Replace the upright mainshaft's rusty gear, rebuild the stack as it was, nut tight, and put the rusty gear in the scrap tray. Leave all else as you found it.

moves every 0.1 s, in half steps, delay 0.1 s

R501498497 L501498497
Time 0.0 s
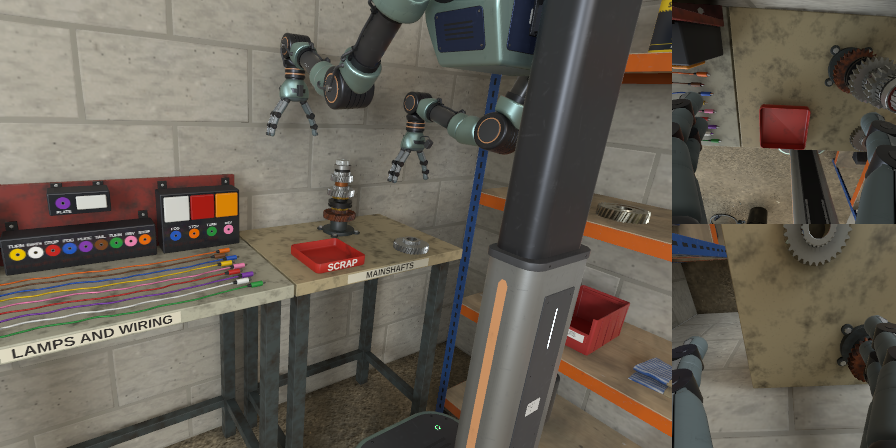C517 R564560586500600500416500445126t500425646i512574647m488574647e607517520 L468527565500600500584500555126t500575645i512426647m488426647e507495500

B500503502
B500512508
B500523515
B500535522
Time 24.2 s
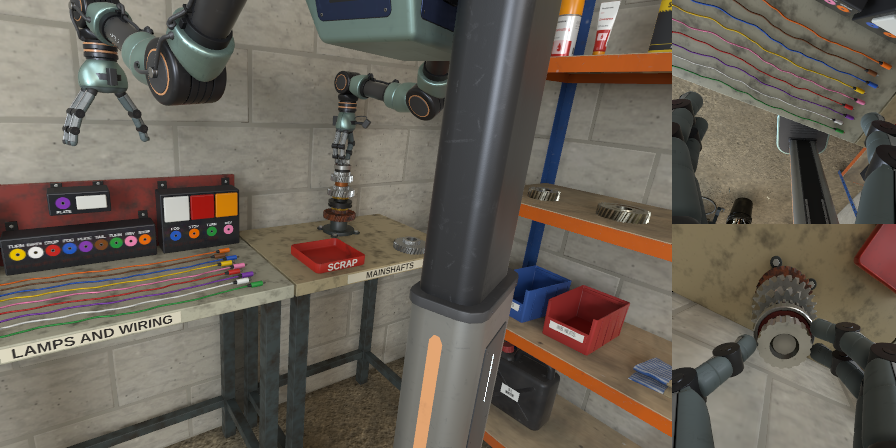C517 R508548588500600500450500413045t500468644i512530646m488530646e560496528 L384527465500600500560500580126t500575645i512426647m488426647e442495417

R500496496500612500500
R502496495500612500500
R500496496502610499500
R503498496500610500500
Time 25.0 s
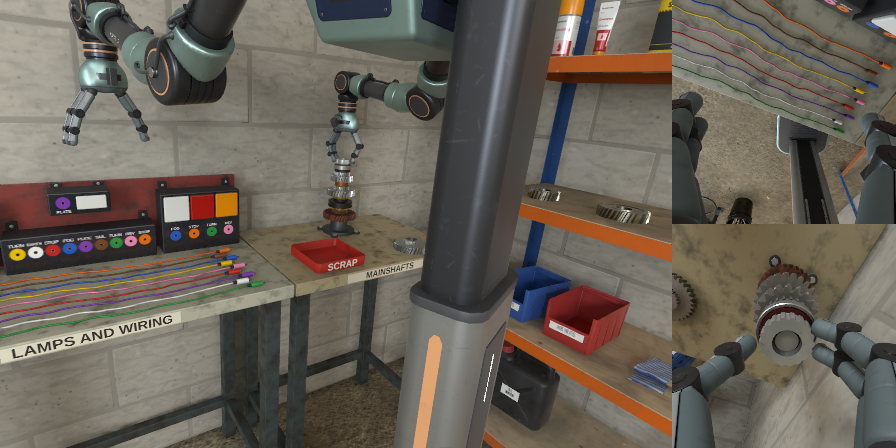C517 R508548588500600500418500558046t500468645i512531646m488531646e560496527 L384527465500600500560500580126t500575645i512426647m488426647e442495417

R500498496502614499500
R500496496502610499500
R500496496500612500500
R501496497501610502500
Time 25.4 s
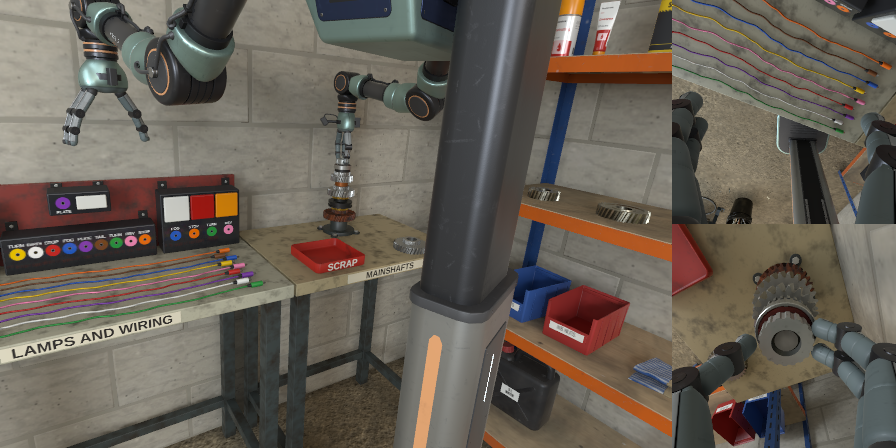C517 R508549588501600500489500599046t500468645i512531646m488531646e560496527 L384527465500600500560500580126t500575645i512426647m488426647e442495417

R501498497500612500500
R501498497500610500500
R501496497502610499500
R501496497502614499500
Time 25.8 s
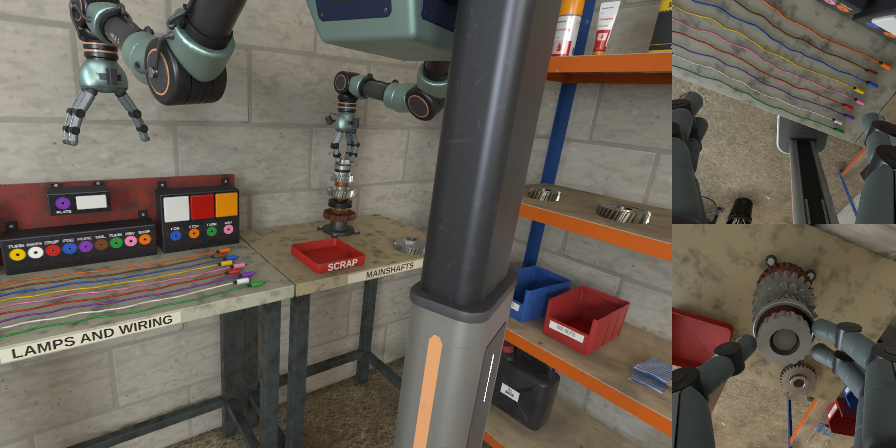C517 R508549588500600499566500575046t500468645i512531646m488531646e560496527 L384527465500600500560500580126t500575645i512426647m488426647e442495417

R501498497500612500500
R501498497500610500500
R501496497500610500500i500496500m500496500
R501496497500610500500
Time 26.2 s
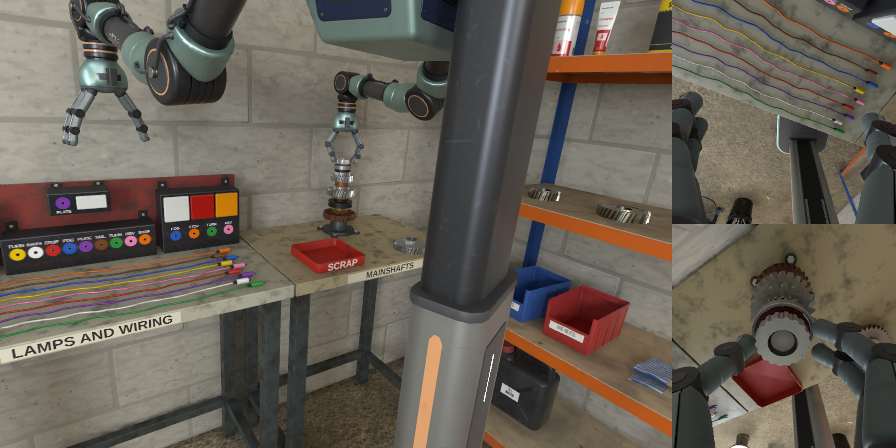C517 R508549588500600499600500500046t500468645i512531646m488531646e560496528 L384527465500600500560500580126t500575645i512426647m488426647e442495417

R501498497502588499500i500496500m500496500
R501498497502544499500i500496500m500496500
Ri500496500m500496500
Ri500501500m500496500
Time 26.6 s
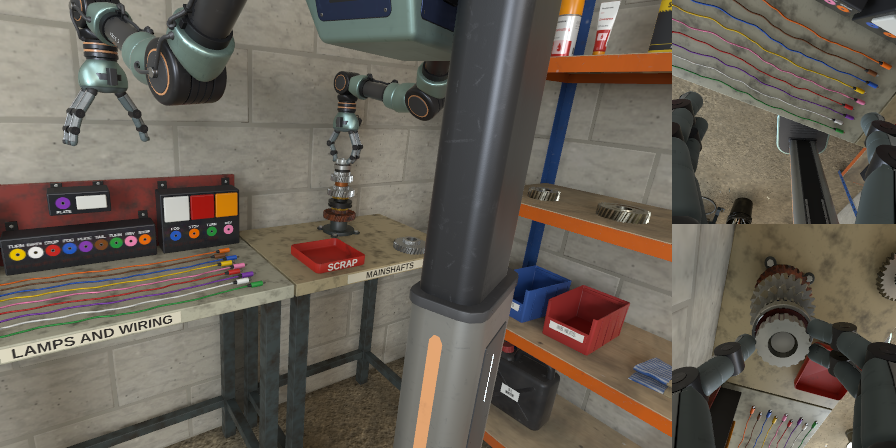C517 R508549588500600500583500444042t500468645i512527646m488527646e560496527 L384527465500600500560500580126t500575645i512426647m488426647e442495417

Rt500506499i500497499
R501496497500474500500t500516496i500490497m500490497
R501496497500430500500t500525492i500482495m500483495
R500496496500398500500t500525491i500481494m500481493
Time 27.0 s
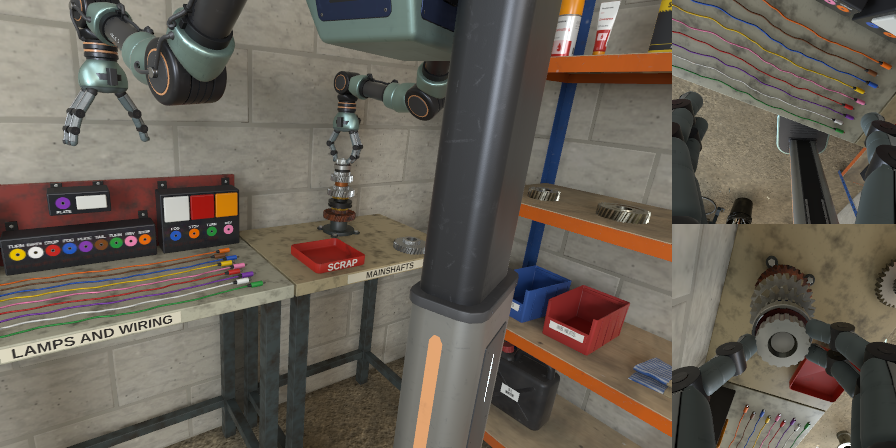C517 R508549588500600500590499456038t500470645i512525646m488525646e560496527 L384527465500600500560500580126t500575645i512426647m488426647e442495417

R502496495500390500500t500520494i500484496m500484495
R502496495500386500500t500517495i500486497m500486496
R502496495500390500500t500519494i500485496m500485495
R501496493498388501500t500521493i500483495m500483495
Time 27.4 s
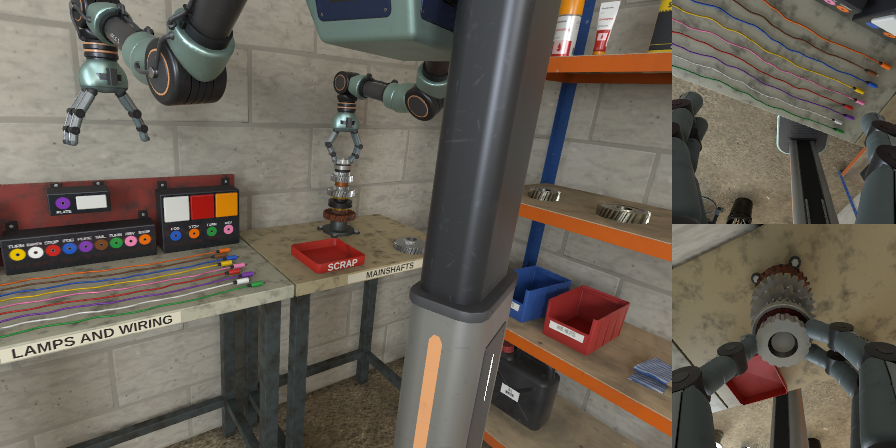C517 R508549588501600500593499536037t500471645i512525646m488524646e560496527 L384527465500600500560500580126t500575645i512426647m488426647e442495417

R502496492498388501500t500524492i500481494m500481494
R503496494500386500500t500525491i500480493m500480493
R503496494500388500500
R503496494500388500500
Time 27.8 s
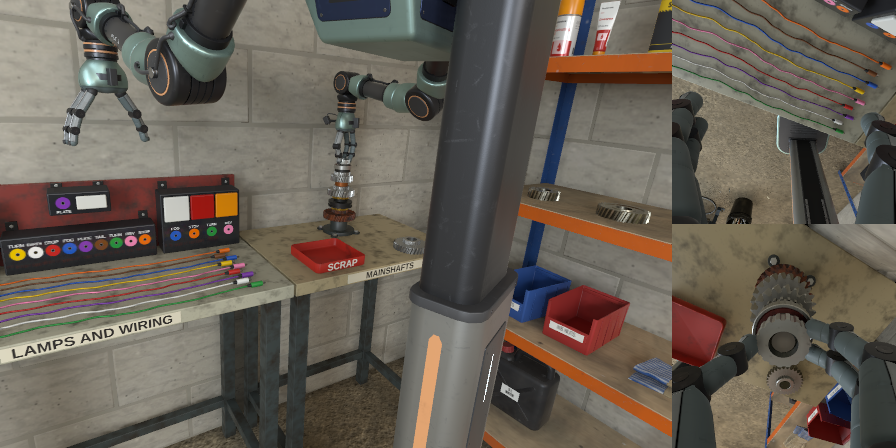C517 R508549588500600500536499593036t500471645i512525646m488524646e560496527 L384527465500600500560500580126t500575645i512426647m488426647e442495417

R503496494498388501500
R505496493498388501500
R505496493499388498500
R505496493499386498500
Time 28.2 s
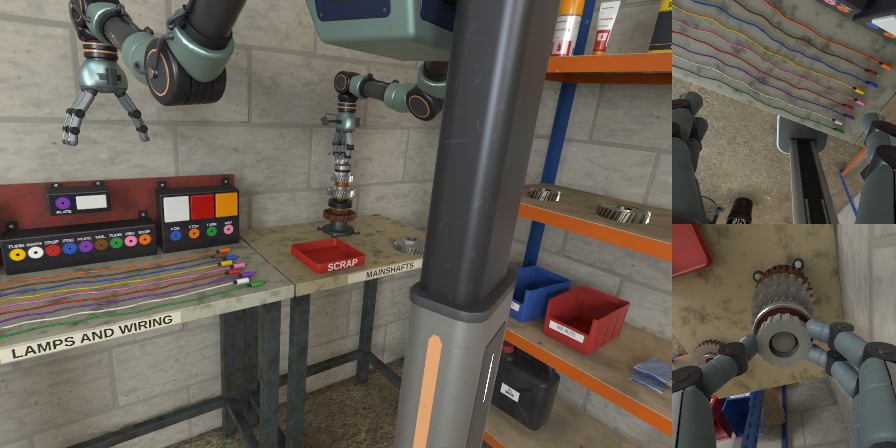C517 R508549588499600500455500589036t500472645i512525646m488525646e561496527 L384527465500600500560500580126t500575645i512426647m488426647e442495417

R506496494499386498500
R506496494500390500500
R506496494500390500500
R504496495499388498500
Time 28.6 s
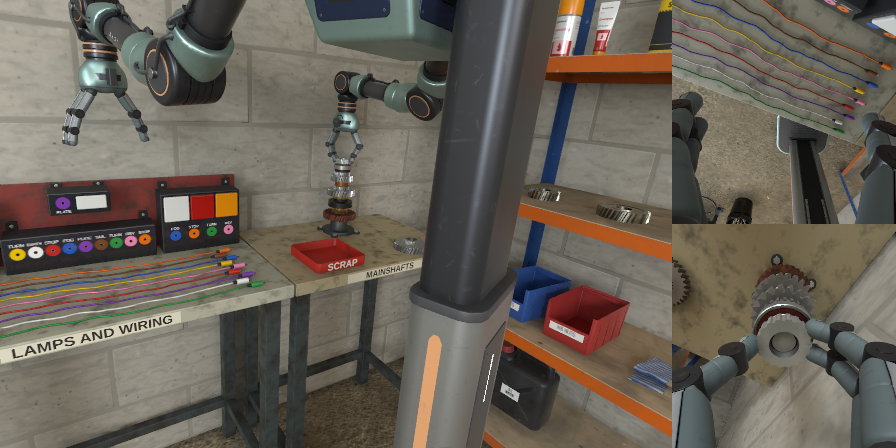C517 R508548588500600500407499537036t500472645i512525646m488525646e561496527 L383527465500600500560500580126t500575645i512426647m488426647e442495417

R505496497499388498500
R505496497500386500500
R505496497502390499500
R505496497502390499500
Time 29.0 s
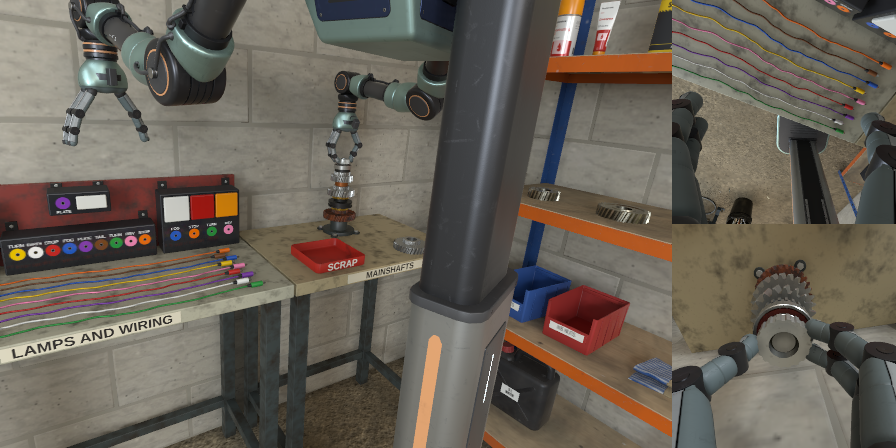C517 R508548588499600500416499446036t500472645i512525646m488525646e561496528 L384527465500600500560500580126t500575645i512426647m488426647e442495417

R505496497501388497500
R504496498499388498500
R504496498500388500500
R503496496501388502500t500513496i500490497m500489497
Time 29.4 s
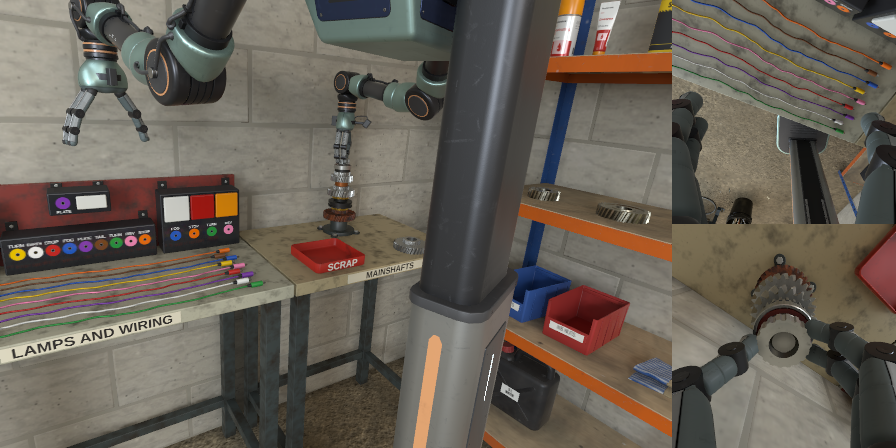C517 R508548588500600499484499401036t500472645i512525646m488525646e560496528 L384527465500600500560500580126t500575645i512426647m488426647e442495417

R503496496502388499500t500501500i500499500m500500501
R503496496502414499500t500499500i500502500m500502500
R503496496500458500500t500498500i500503500m500503500
R501498497500514500500t500498500
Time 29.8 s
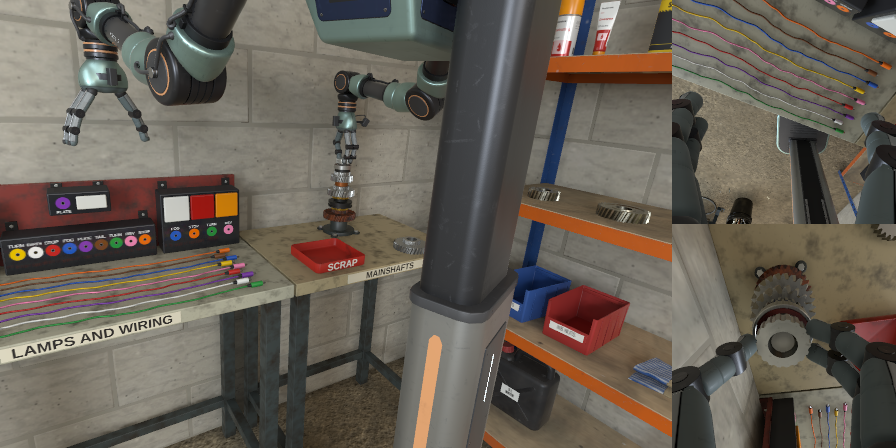C517 R508548588500600500551500414040t500469645i512526646m488526647e560496528 L384527465500600500560500580126t500575645i512426647m488426647e442495417

R501498497500568500500i500502500m500502500
R501496497500600500500
R503496496502610499500
R501496497502612499500t500501500
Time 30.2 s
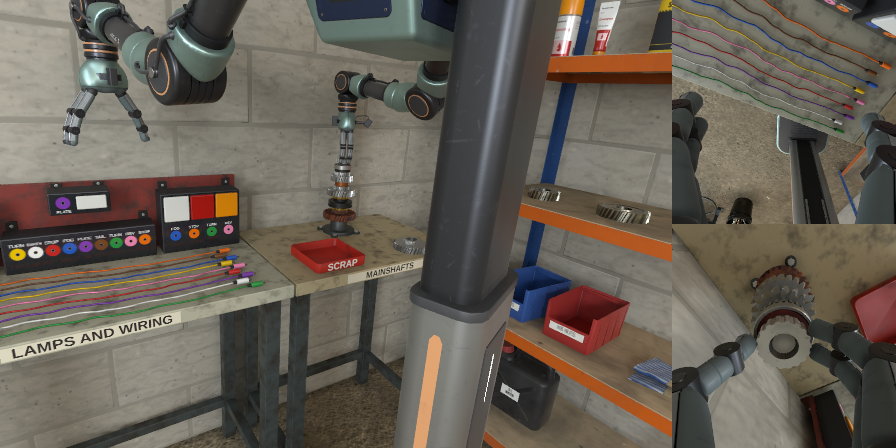C517 R508548588500600499500499400044t500468645i512528646m488529647e560496528 L384527465500600500560500580126t500575645i512426647m488426647e442495417

R501498497501612502500
R501498497501612502500
R503496496500612500500
R502496495500612500500
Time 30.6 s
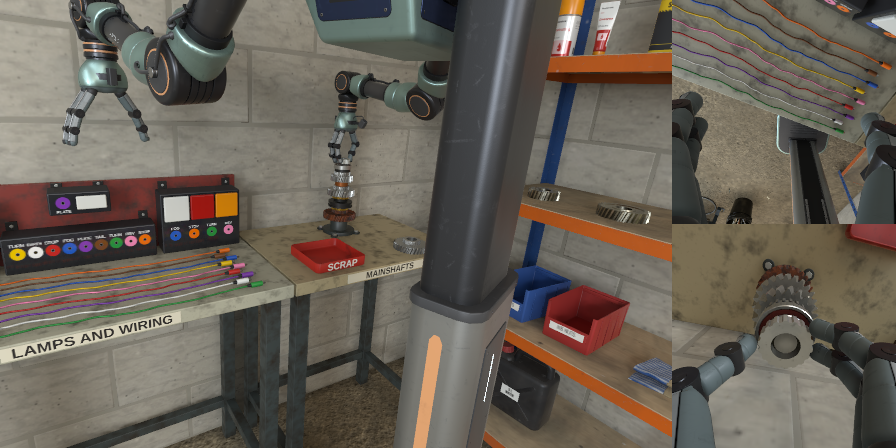C517 R508548588500600500433500425043t500468645i512529646m488529647e561496528 L384527465500600500560500580126t500575645i512426647m488426647e442495417

R500496496500610500500
R501498497500612500500
R501498497500612500500
R503498496500612500500m500498499
